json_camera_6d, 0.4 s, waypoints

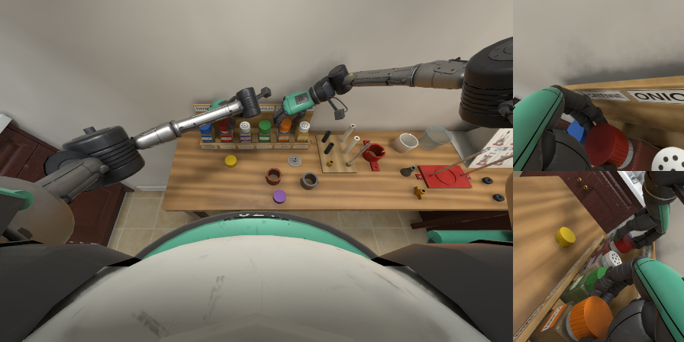R 109 -181 654, -21 33 92, -96 9 -25, 41, tips 13 17 124, 24 72 125, 6 73 125, -10 43 56, -22 42 51. L -123 -181 650, -21 41 89, 70 70 -16, 39, tips 13 -19 124, 24 -73 125, 6 -73 125, -10 -43 56, -22 -42 51. Base. Head 0 63. Camera 1433, 0 -44 -90
{"right": {"position": [0.109, -0.181, 0.654], "rotation": [0.162, 0.941, -0.296, -0.964, 0.087, -0.250], "gripper": 0.041, "thumb": [0.013, 0.017, 0.124], "index": [0.024, 0.072, 0.125], "middle": [0.006, 0.073, 0.125], "ring": [-0.010, 0.043, 0.056], "little": [-0.022, 0.042, 0.051]}, "left": {"position": [-0.123, -0.181, 0.650], "rotation": [0.686, -0.586, 0.431, 0.698, 0.698, -0.160], "gripper": 0.039, "thumb": [0.013, -0.019, 0.124], "index": [0.024, -0.073, 0.125], "middle": [0.006, -0.073, 0.125], "ring": [-0.010, -0.043, 0.056], "little": [-0.022, -0.042, 0.051]}, "base": [0.000, 0.000, 0.000], "head": [-0.002, 1.100]}

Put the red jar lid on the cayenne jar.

{"right": {"position": [0.109, -0.181, 0.654], "rotation": [0.164, 0.941, -0.296, -0.965, 0.090, -0.247], "gripper": 0.025, "thumb": [0.015, 0.040, 0.119], "index": [0.023, 0.063, 0.124], "middle": [0.006, 0.063, 0.121], "ring": [-0.010, 0.043, 0.056], "little": [-0.021, 0.042, 0.051]}, "left": {"position": [-0.123, -0.180, 0.653], "rotation": [0.698, -0.597, 0.396, 0.699, 0.687, -0.196], "gripper": 0.024, "thumb": [0.016, -0.047, 0.116], "index": [0.022, -0.057, 0.121], "middle": [0.006, -0.060, 0.121], "ring": [-0.011, -0.043, 0.056], "little": [-0.021, -0.041, 0.051]}, "base": [0.000, 0.000, 0.000], "head": [-0.002, 1.099]}
